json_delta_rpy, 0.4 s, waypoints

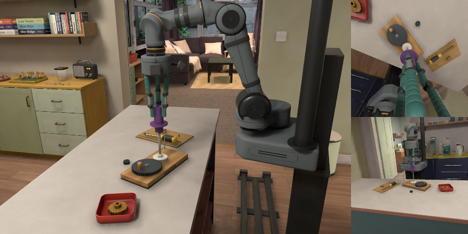R 413 254 212, 0 0 -100, 100 -7 0, 30. Base. Camera -56 1077 520, 42 -85 -33, -90 -43 -2

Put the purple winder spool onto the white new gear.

{"arm": {"position": {"x": -0.1, "y": 0.0, "z": -44.5}, "rotation": {"roll": 0.0, "pitch": -0.1, "yaw": 0.0}, "grip": 0.00}, "base": {"forward": 0.0, "left": 0.2, "turn_left": 0.0}}
